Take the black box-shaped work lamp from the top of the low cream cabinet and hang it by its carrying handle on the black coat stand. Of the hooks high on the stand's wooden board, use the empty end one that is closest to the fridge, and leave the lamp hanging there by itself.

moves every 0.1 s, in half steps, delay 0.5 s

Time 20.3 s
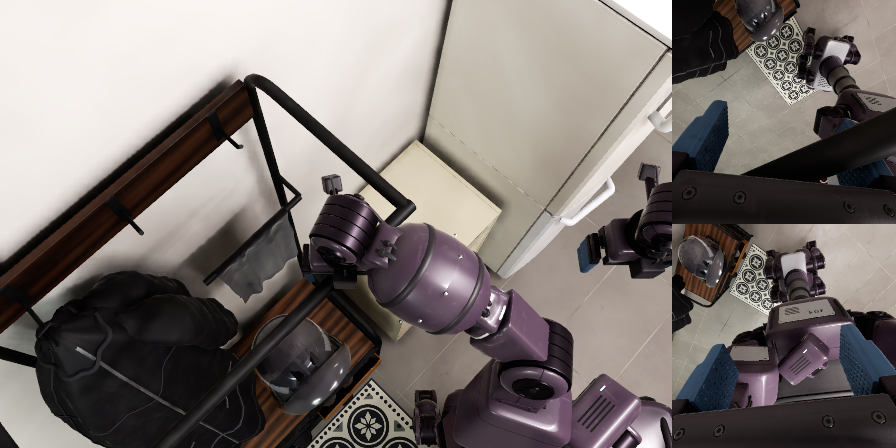C570 R597726316501600500600499500094e664723282 L495725313500600500600500500094e562723280

hold
L499490499502506504500
L494476497504514507500
L493462496506522511500
L493450496507526515500
L496440502509532522500e493498493
L499430507508534530500
L499424524504534540500
L498420542501532548500
L493426568496524557500
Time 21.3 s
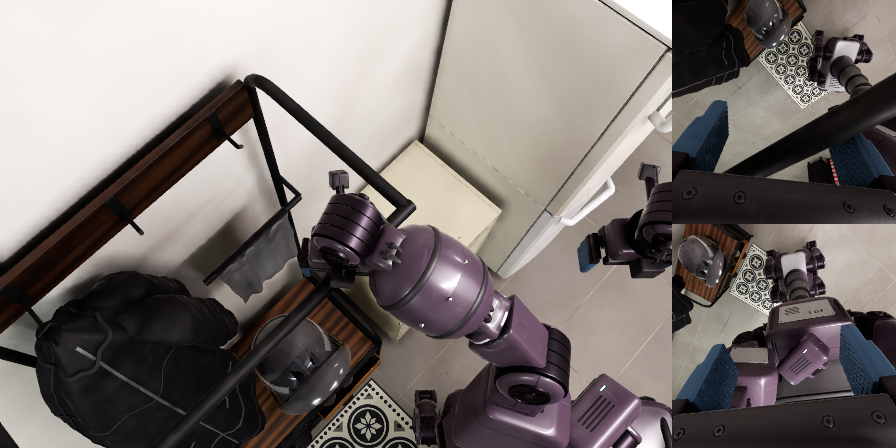C570 R597726316501600500600499500094e664723282 L494719312493600504599507489094e561722278

L488436591489516564500
L487446609482510568500
L487454618476504574500e498536584
L487462621474500577500
L489468619471498577500
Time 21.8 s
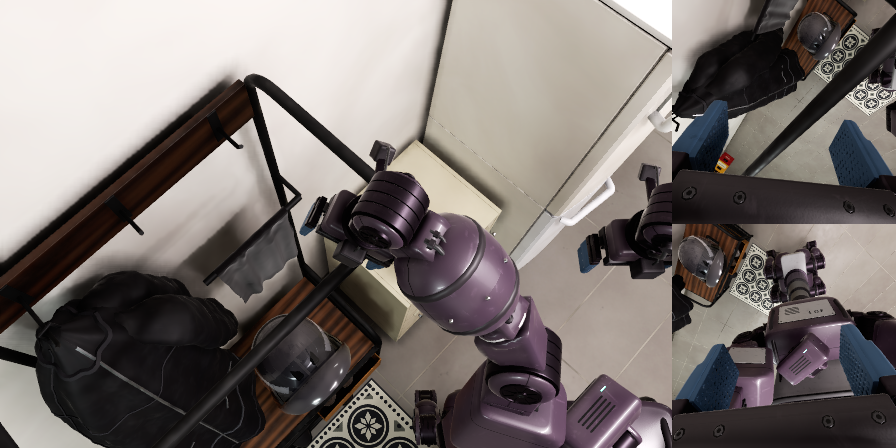C570 R597726316501600500600499500094e664723282 L493698320458589514580544460094e557723281

L487476615466494576500
L487484612465492574500
L486490605465492574500
L487496595465490574500
L495498567473492554500
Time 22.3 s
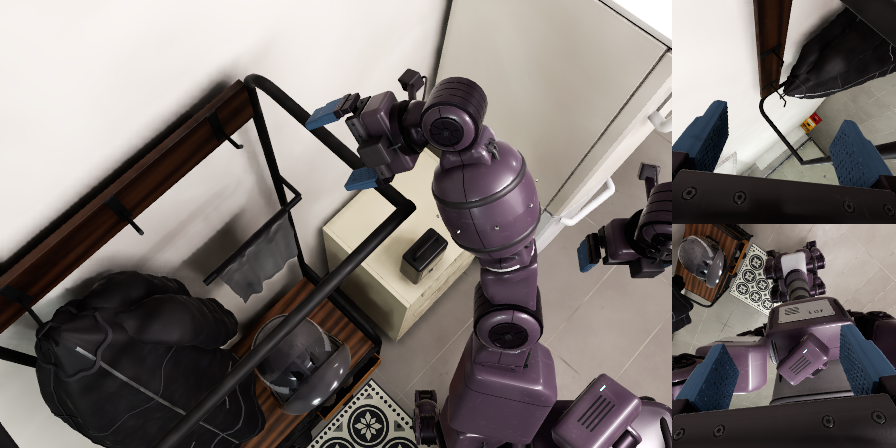C570 R597726316501600500600499500094e664723282 L491686347415552503542573446094e556730298

L498500531486496526500
L497498503
hold
L501500499501500501460
L499504510495494511460e506510508
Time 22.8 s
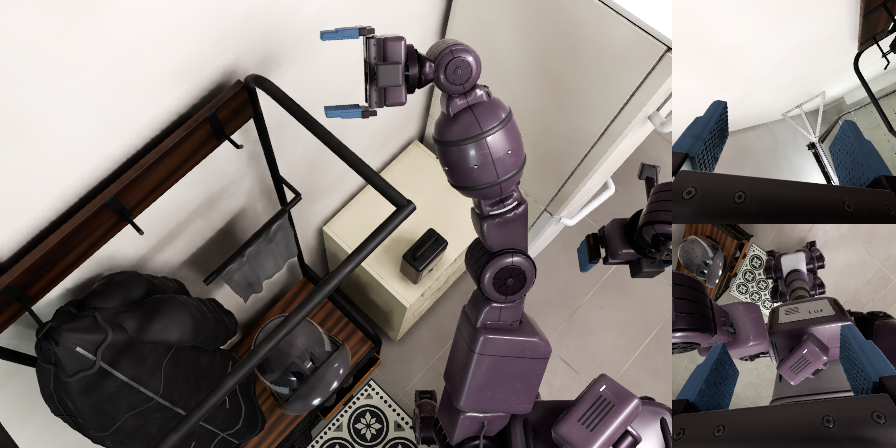C570 R597726317501600500600499500094e664723282 L489683376402484489498564423094e559750323

L495508523488486527460
L498514534478480546500
L504518542469474559460
L514526549462470566461
L522536552459470569500
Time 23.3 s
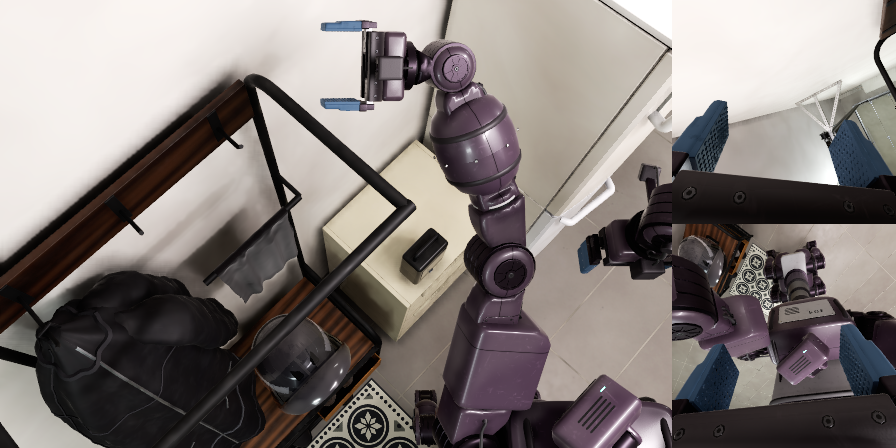C570 R597726316501600500600499500094e664723282 L488682376403479488496563423094e559751324

L532550547455470568500e483642561
L541562541452470568500e476656552
L545576531451472561500e466668542
L546590522452474551500e462676525
L546600510456474541500
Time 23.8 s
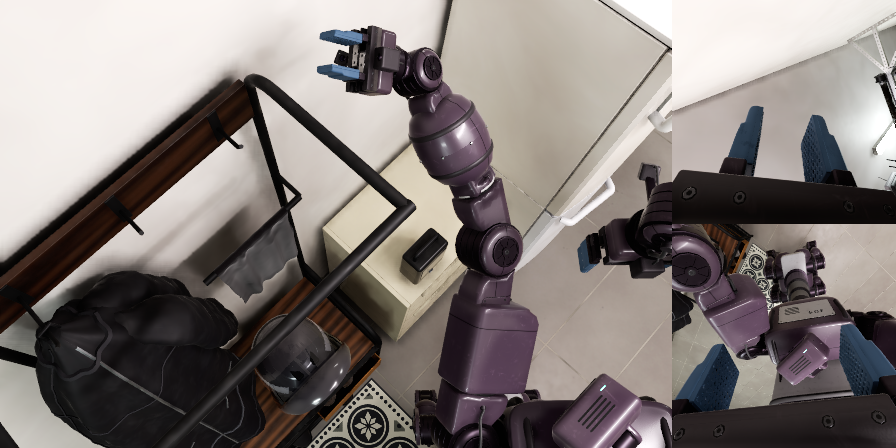C570 R597726316501600500600499500094e664723282 L490687386428434481490538408031e560770337

L545606499458474535500
L545612493461472532500
L545618490463472531500
L546622492465472531500
L548624490467472532500
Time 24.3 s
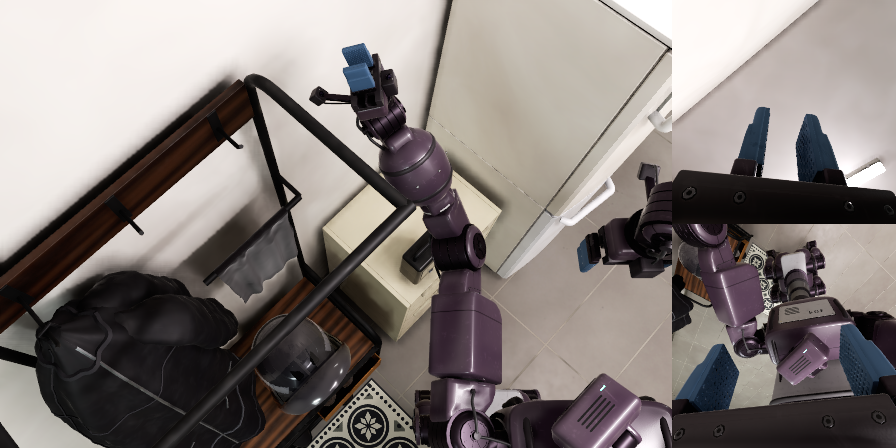C570 R597726316501600500600499500094e664723282 L501707395475403505506493400028e553811349

L549624489467470532500
L551626490468470533500e344554385
L549626492468468533500e357524386
L548628493468468533500
L548628493468466533500
